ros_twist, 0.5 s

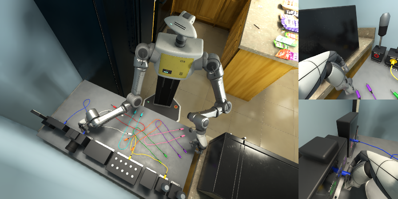R 614 -608 47, 51 9 -85, -24 -94 -24, 0, tips 18 41 122, 19 63 122, 7 49 68, -11 47 60. L 599 241 166, 26 -27 -93, -71 -70 0, 10, tips 17 -32 122, 18 -70 124, 7 -47 80, -11 -43 71. Base. Camera 843 -80 1229, -47 -5 -88, -19 98 4

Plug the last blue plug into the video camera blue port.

right_twist: {linear: {x: 0.012, y: -0.004, z: 0.001}, angular: {x: 0.00, y: 0.00, z: 0.00}}
right_gripper: {position: 0.000}
right_thumb: {thumb_x: 0.000, thumb_y: 0.000, thumb_z: 0.000}
right_index: {index_x: 0.000, index_y: 0.000, index_z: 0.000}
right_middle: {middle_x: 0.000, middle_y: 0.000, middle_z: 0.000}
right_ring: {ring_x: 0.000, ring_y: 0.000, ring_z: 0.000}
left_twist: {linear: {x: -0.001, y: 0.001, z: 0.000}, angular: {x: 0.00, y: 0.00, z: 0.00}}
left_gripper: {position: 0.009}
left_thumb: {thumb_x: 0.000, thumb_y: 0.000, thumb_z: 0.000}
left_index: {index_x: 0.000, index_y: 0.000, index_z: 0.000}
left_middle: {middle_x: 0.000, middle_y: 0.000, middle_z: 0.000}
left_ring: {ring_x: 0.000, ring_y: 0.000, ring_z: 0.000}
cmd_vel: {linear: {x: 0.000, y: 0.000}, angular: {z: 0.000}}
